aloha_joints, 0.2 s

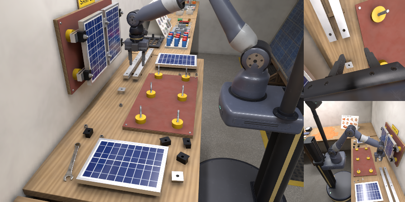R joints 12 48 65 0 66 -103, 598 -116 126, 1 0 -100, -100 -2 -1, 54. Torso joints 533. Base. Camera 300 1013 604, 16 -84 -52, -98 -19 1
[0.212, 0.843, 1.141, -0.002, 1.151, -1.800, 0.49, 0.533, 0.000, 0.000, 0.000]

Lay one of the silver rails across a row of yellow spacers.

[0.212, 0.843, 1.141, -0.002, 1.151, -1.800, 0.49, 0.533, 0.000, -0.005, 0.000]
